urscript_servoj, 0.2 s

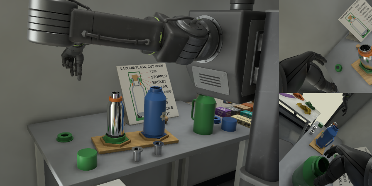R joints 76 94 -95 130 103 -45 -42, 346 -277 192, 0 0 -100, 39 92 0, 68, tips 13 -1 105, 20 80 105, 5 79 105, -9 34 55, -18 33 50. L joints 122 77 -121 122 76 -55 35, 482 290 302, 0 0 -100, -97 26 0, 66, tips 13 0 105, 20 -79 106, 5 -79 106, -8 -34 55, -18 -32 49. Torso joints 753. Base. Camera -402 738 501, 74 -62 -26, -63 -77 3
servoj([1.3318, 1.6378, -1.6520, 2.2671, 1.8033, -0.7850, -0.7355]) # right
rq_move(41) # right
set_thumb([0.013, -0.001, 0.105]) # right
set_index([0.020, 0.080, 0.105]) # right
set_middle([0.005, 0.079, 0.105]) # right
set_ring([-0.009, 0.034, 0.055]) # right
set_little([-0.018, 0.033, 0.050]) # right
servoj([2.1327, 1.3499, -2.1032, 2.1317, 1.3254, -0.9628, 0.6076]) # left
rq_move(46) # left
set_thumb([0.013, 0.000, 0.105]) # left
set_index([0.020, -0.079, 0.106]) # left
set_middle([0.005, -0.079, 0.106]) # left
set_ring([-0.008, -0.034, 0.055]) # left
set_little([-0.018, -0.032, 0.049]) # left
set_torso([0.753])
set_base([0.000, 0.000, 0.0000])

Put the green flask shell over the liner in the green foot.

servoj([1.3288, 1.6385, -1.6547, 2.2664, 1.8019, -0.7808, -0.7390]) # right
rq_move(100) # right
set_thumb([0.013, 0.010, 0.105]) # right
set_index([0.020, 0.067, 0.105]) # right
set_middle([0.005, 0.068, 0.105]) # right
set_little([-0.018, 0.032, 0.050]) # right
rq_move(45) # left
set_index([0.020, -0.080, 0.105]) # left
set_middle([0.005, -0.080, 0.105]) # left
set_ring([-0.008, -0.035, 0.055]) # left
set_base([0.000, 0.000, -0.0001])
